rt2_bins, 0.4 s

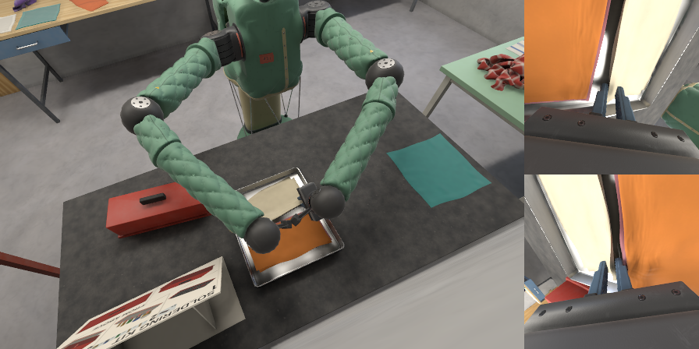R 841 -394 29, -50 -4 -86, 86 6 -50, 15. L 827 -201 27, -50 -3 -86, -86 -7 50, 15. Base. Camera 1146 -420 805, -52 14 -84, 38 92 -8

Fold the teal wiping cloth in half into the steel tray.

0 132 129 135 128 128 128 220 132 128 134 128 128 128 220 128 128 128
